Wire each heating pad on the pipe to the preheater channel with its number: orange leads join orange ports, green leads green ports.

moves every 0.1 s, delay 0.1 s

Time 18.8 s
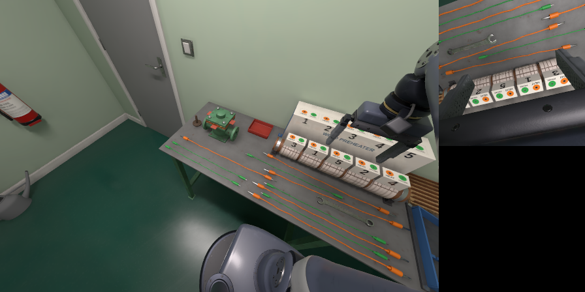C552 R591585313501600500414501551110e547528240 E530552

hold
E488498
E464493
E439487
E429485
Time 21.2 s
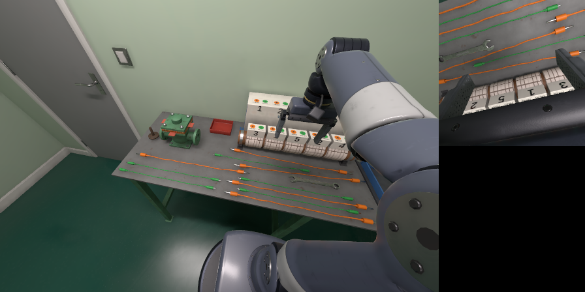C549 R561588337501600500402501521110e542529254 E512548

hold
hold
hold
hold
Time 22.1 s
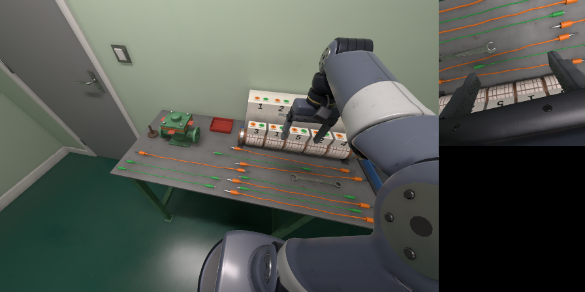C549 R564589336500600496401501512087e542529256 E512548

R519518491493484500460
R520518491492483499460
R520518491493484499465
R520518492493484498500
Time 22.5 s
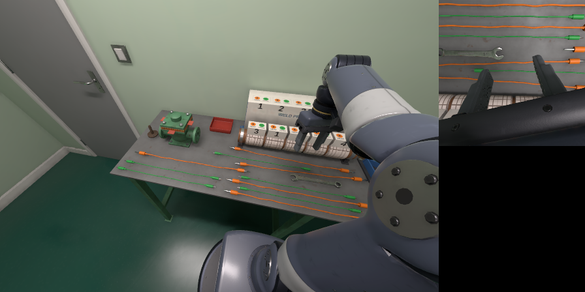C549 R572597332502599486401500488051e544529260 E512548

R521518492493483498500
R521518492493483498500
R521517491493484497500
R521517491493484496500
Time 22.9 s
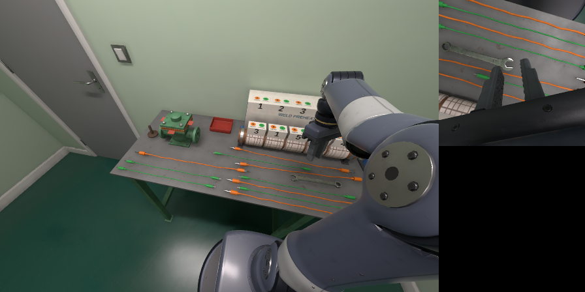C549 R581605329509597477407500463025e546530264 E512548

R521517492494483496500
R521518493494483496500
R522518493494483495500
R522517493495484495500
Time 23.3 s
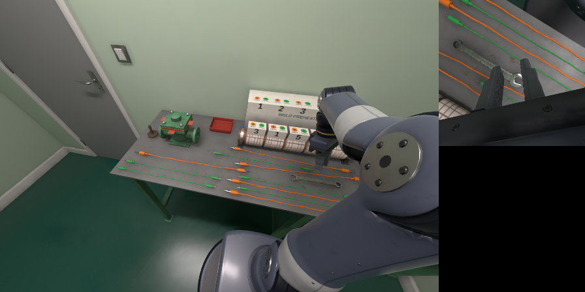C549 R590613325521593471419500441025e547530268 E512548

R522517492495484495500
R522517493495483494500
R521517494496483494500
R521517494496484494500
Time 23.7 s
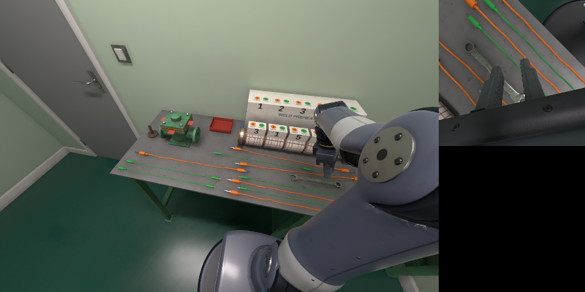C549 R599620322536589471437500422025e549530269 E512548

R522517494496484493500
R523517494497484493500
R522518494498484493500
R524524494498484493500
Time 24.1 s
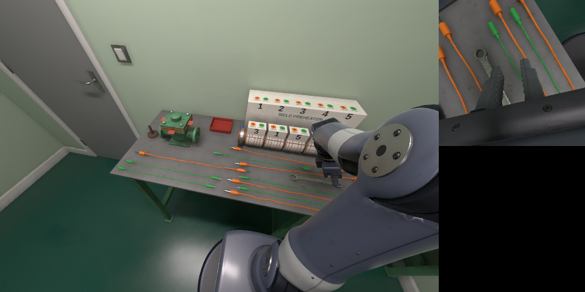C549 R609628320551583476458500409025e550531270 E512548

R527531493498485493500
R525533494499490495500
R520531496499495498500
R514524497500498499500
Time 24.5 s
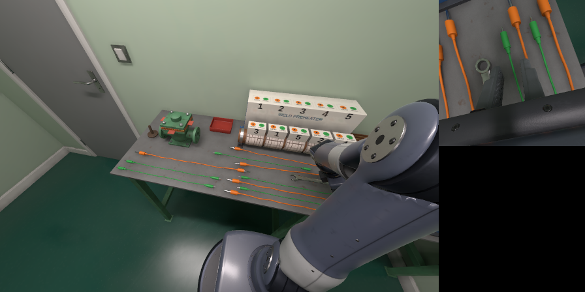C549 R620641317562577486478500403025e555533276 E512548

R509515498
R504507499
hold
R500500499
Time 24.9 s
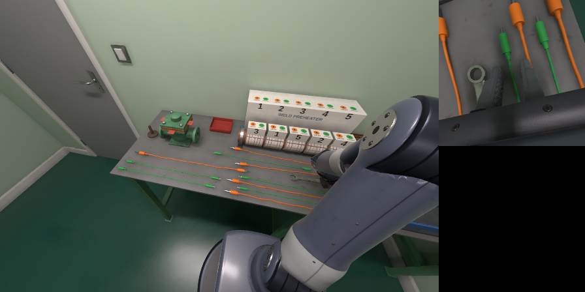C549 R624648317563577487479500402025e560535281 E512548

hold
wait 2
R509500499
R519501498
R523505497
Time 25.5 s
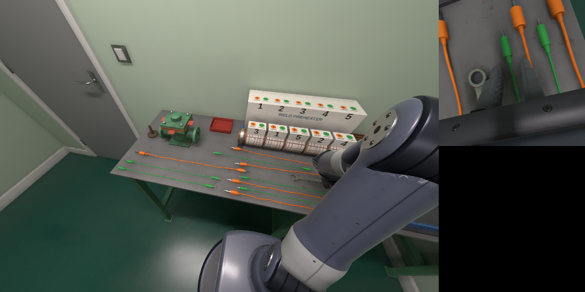C549 R627649316563577487479500402025e561535282 E512548

R523508498500499500500
R516510498
R508510499
R502506499
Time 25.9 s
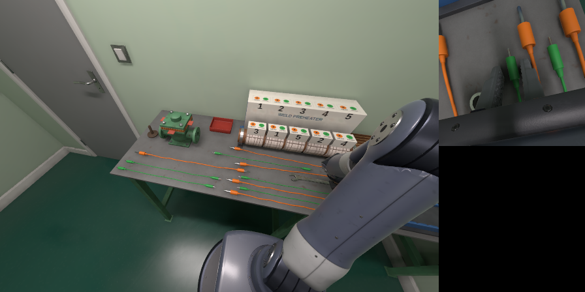C549 R635653315563577487480500402025e566538284 E512548

hold
hold
R501502500
R501501500500500500475
R501500500
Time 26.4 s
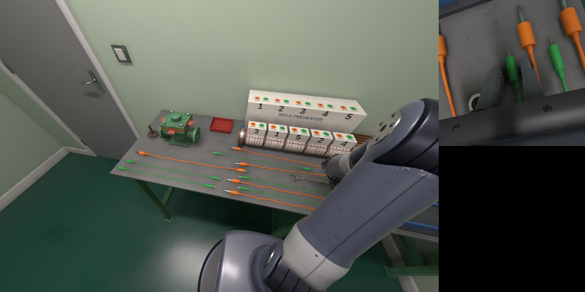C549 R635653315563577487480500402025e567538285 E512548

hold
hold
hold
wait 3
R500492499
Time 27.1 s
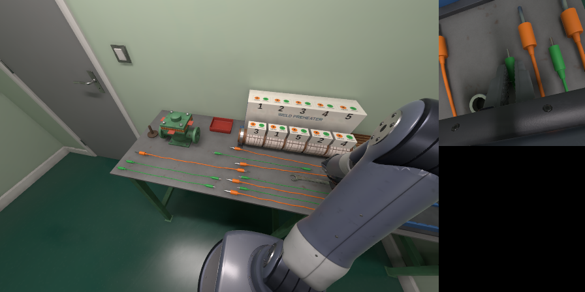C549 R635653315563577487480500402011e567538285 E512548

R500483499
R499472501500501502500
R497465502501503504500
R494465504502506508500
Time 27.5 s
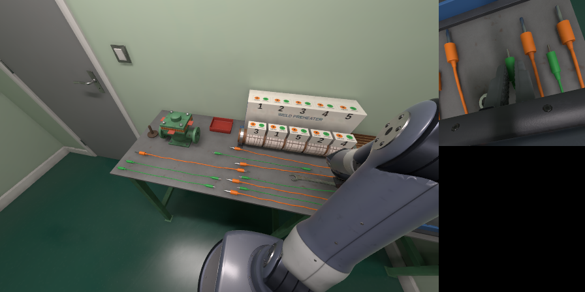C549 R635644316561578487479500402011e564536280 E512548

R492471508503509512500
R491482511504511514500
R490490511505511514500
R490493511506511514500
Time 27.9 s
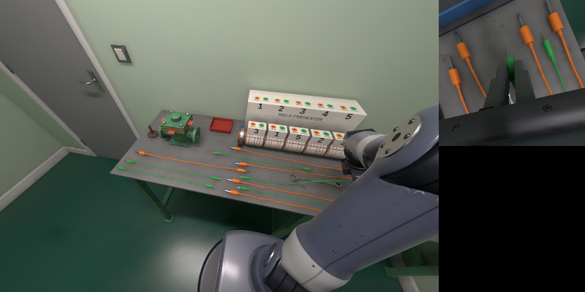C549 R631633319545588484466500406011e560533275 E512548

R490493511506511514500
R490493511507511514500
R490493511508511514500
R491493512508511513500
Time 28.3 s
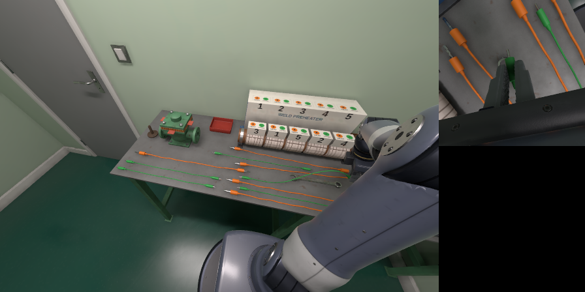C549 R627630324523596487450500413011e562534276 E512548

R491492512508511513500
R491492512509511512500
R491491513510511512500
R491491513510511512500
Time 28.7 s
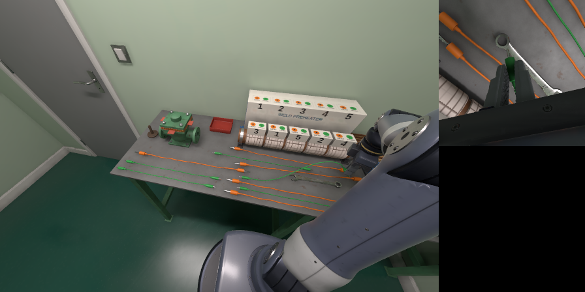C549 R623627330503600498436500423011e565535276 E512548

R491491513511511511500
R492492513511511510500
R492491514511512510500
R493490514512512509500
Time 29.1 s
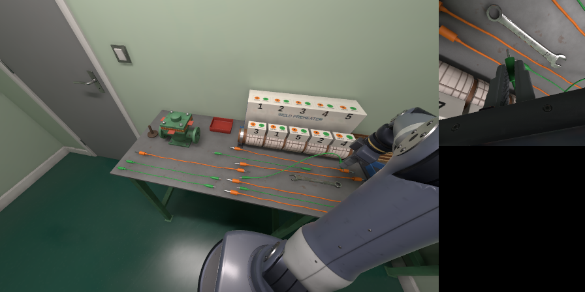C549 R619623336487598515424500435011e566535275 E512548

R495490514512511509500
R497489515512511508500
R500489516512512507500
R502488516512513506500
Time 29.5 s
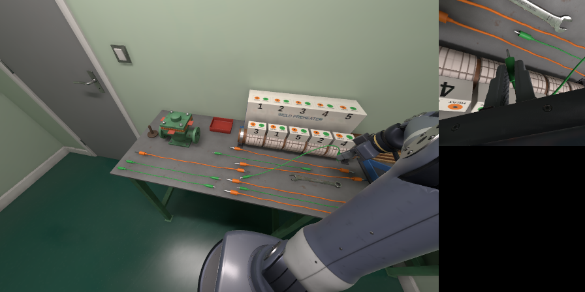C549 R618619342480592535414500449011e567535273 E512548

R505487516512514506500
R509486517512514505500
R512487518512514504500
R517486519511515503500
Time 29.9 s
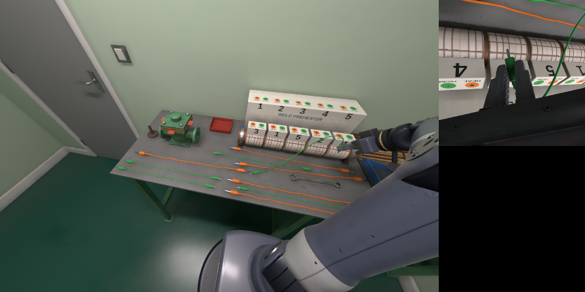C549 R621613350482582554405500468011e567534272 E512548

R521485519510516502500
R525484520509517501500
R528484520508517501500
R530484520508517500500
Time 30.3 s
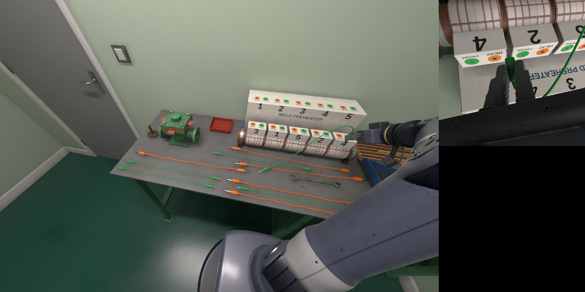C549 R630607359495573569400500492011e568535272 E512548

R531487520508517499500
R528498521507515499500
R524508520505513499500
R515515514503508499500
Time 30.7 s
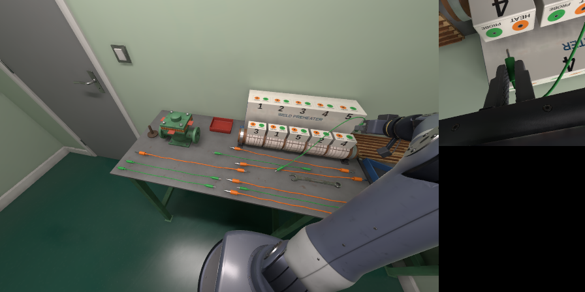C549 R643604368512565575401500516011e571536275 E512548

R506516508
R501510503
R499503500500500500500
R499500499
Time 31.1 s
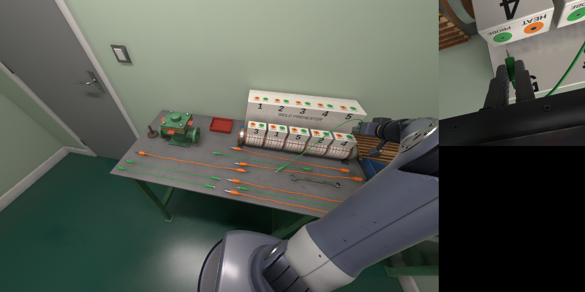C549 R646609371516563576402500520011e574539279 E512548

hold
R500500499
R500504498500500501500
R501509498
R501509498
R501507499
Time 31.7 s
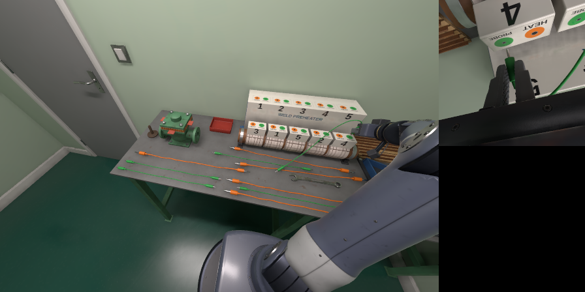C549 R646611371515564576402499521011e575539279 E512548

R500506499
R500505499
R499504499
hold
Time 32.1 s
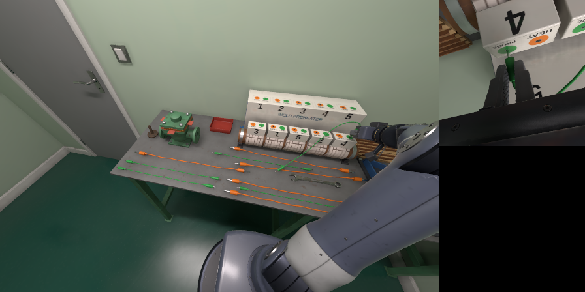C549 R646614371516563576402499521011e576540280 E512548

hold
hold
R500508499
R500515499499500501500
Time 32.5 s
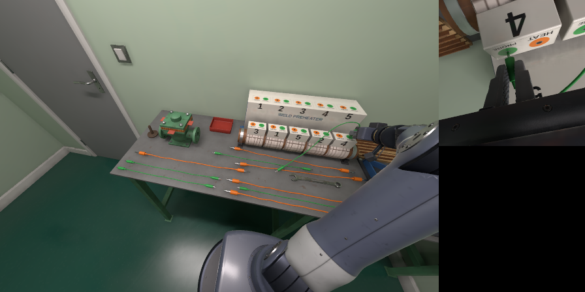C549 R646614371516563576402500521011e576540280 E512548

R500517500498500501500
R500518500
R500515500
hold
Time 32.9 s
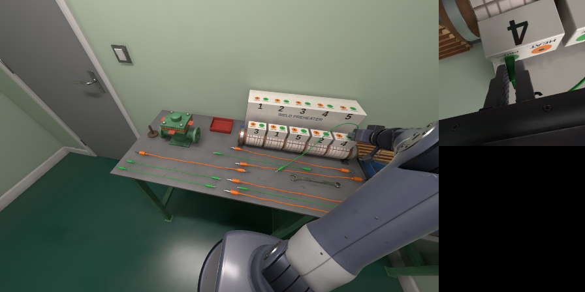C549 R647617371516562577402499521011e578541281 E512548

R500510499
R500505499497500501500
R499501499
R499498499
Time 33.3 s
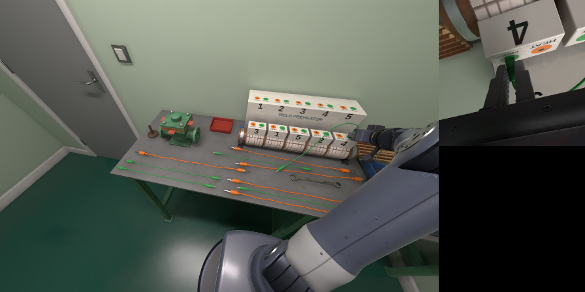C549 R647617371516563576402499521011e578541281 E512548

hold
R500497498500500500500
hold
hold
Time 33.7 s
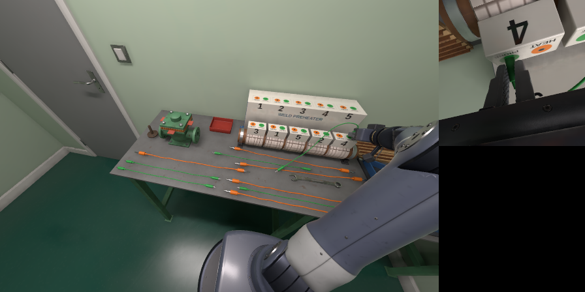C549 R646617371515564575402499521011e577540280 E512548

hold
R499499498500500500512
R499498497
R498493490
R496486483
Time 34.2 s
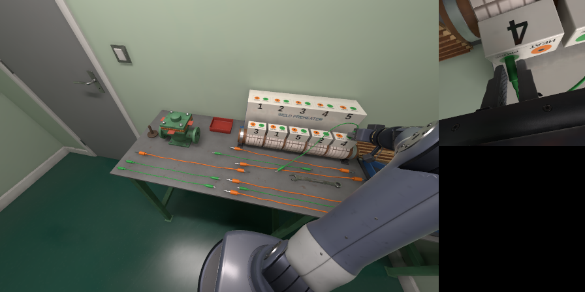C549 R646617371515564575402499520020e577540280 E512548

R491480476497503501500
R486478472493506502515
R483479473490509503500
R482482475487511504500
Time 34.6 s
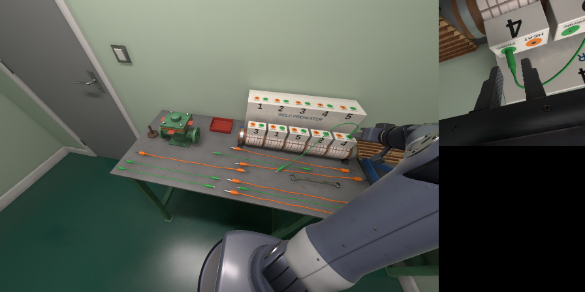C549 R643609361518568571403499525032e569535273 E512548

R481483476486512505500
R481483476486512506500
R480482477487513506500
R480482477487513507500
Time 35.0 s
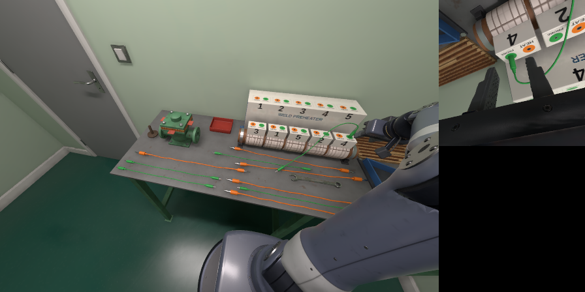C549 R635601351523581553409499541038e558531267 E512548

R480483476487512508500
R481483477488512508500
R480485479488512509500
R479488481488512509500
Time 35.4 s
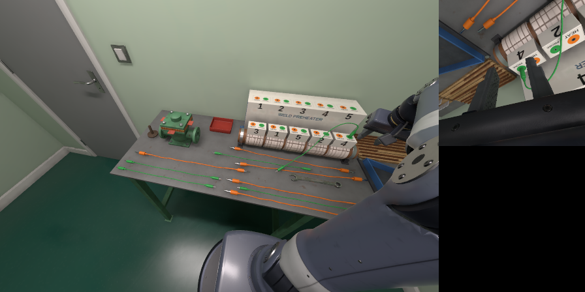C549 R626593341522592533419499558038e552530263 E512548

R480491484489512510500
R480493486490512511500
R480498489490512511500
R481501492490511511500
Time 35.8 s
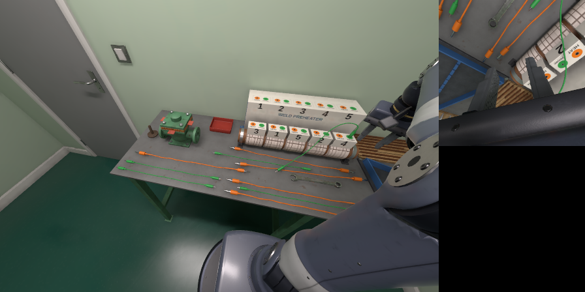C549 R617589333513598514431499573038e551530263 E512548

R482505495491511512500
R482508497492512512500
R482512500492512512500
R483516503492512513500
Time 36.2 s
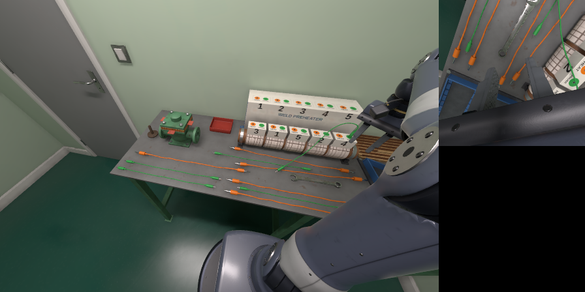C549 R609591331497600499446499584038e554531267 E512548

R484521507493512513500
R485525510494512513500
R485529514495512514500
R486533517496512514500
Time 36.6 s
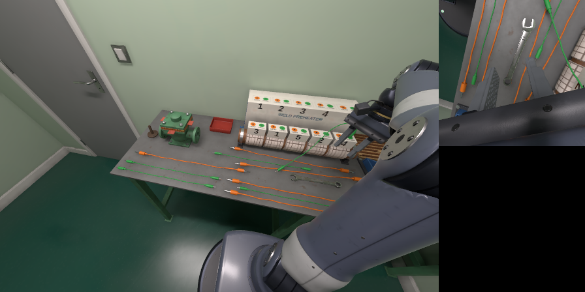C549 R602600333477597491462500593038e560533275 E512548

R486536519496512514500
R486537520496512514500
R487537520498512513500
R486538520499512513500
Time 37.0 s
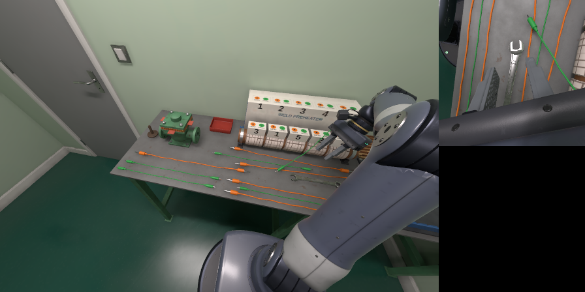C549 R596615341456589491480500598038e569539285 E512548

R484541519499511513500
R482543516499509511500
R482539511500506507500
R483534506500504504500
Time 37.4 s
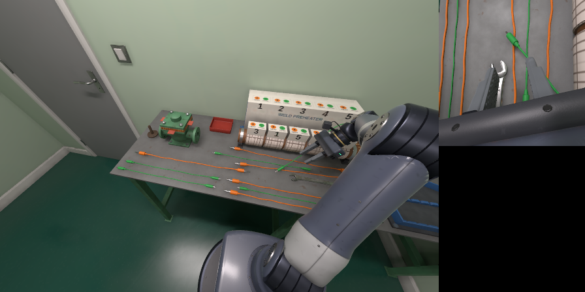C549 R589634350439579497496500600038e576546294 E512548

R487525502
R491517500
R495508499
hold
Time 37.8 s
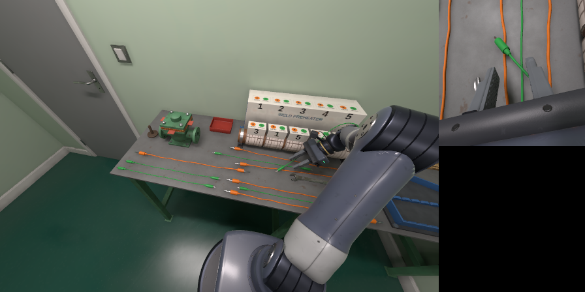C549 R583645351436577499499501600038e578549299 E512548

hold
hold
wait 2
R500499499
hold
